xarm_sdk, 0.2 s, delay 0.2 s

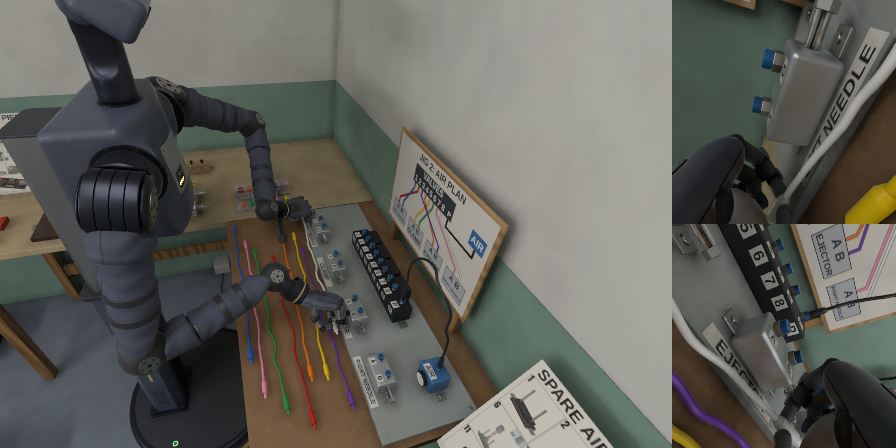R 455 -232 39, 22 -50 -84, 97 7 22, 0, tips 18 35 106, 19 55 108, 7 44 64, -10 43 57, -22 42 52. L 439 282 18, 12 62 -77, -97 -8 -22, 0, tips 18 -35 105, 19 -56 107, 6 -44 68, -10 -41 60, -21 -40 55. Base. Camera 304 -762 843, 19 75 -63, 98 -21 4
right.set_servo_cartesian([455.4, -232.4, 38.5, 165.5, 30.0, 86.6])
right.set_gripper_position(0)
right.move_thumb(17.6, 35.0, 105.8)
right.move_index(19.0, 55.2, 108.3)
right.move_middle(6.7, 44.4, 63.9)
right.move_ring(-10.4, 42.6, 57.1)
right.move_little(-22.1, 41.6, 51.9)
left.set_servo_cartesian([438.7, 281.7, 18.1, -164.2, 36.6, -75.9])
left.set_gripper_position(0)
left.move_thumb(17.7, -35.4, 105.3)
left.move_index(19.1, -56.2, 107.3)
left.move_middle(6.1, -43.6, 67.9)
left.move_ring(-10.3, -41.0, 59.9)
left.move_little(-21.2, -40.4, 54.6)
base.move(0.0, 0.0, 0.0)

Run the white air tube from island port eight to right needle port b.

right.set_servo_cartesian([455.8, -233.5, 58.4, 167.7, 14.9, 86.4])
right.set_gripper_position(5)
right.move_thumb(20.4, 55.0, 93.5)
right.move_index(22.5, 36.4, 94.5)
right.move_middle(6.7, 45.4, 62.9)
right.move_ring(-10.4, 42.7, 56.2)
right.move_little(-21.9, 41.7, 50.9)
left.set_servo_cartesian([446.1, 260.7, 58.3, -166.9, 21.9, -77.7])
left.move_thumb(19.4, -43.5, 102.2)
left.move_index(20.6, -48.1, 103.5)
left.move_middle(6.1, -43.7, 63.0)
left.move_ring(-10.3, -42.0, 56.9)
left.move_little(-21.4, -41.7, 52.1)
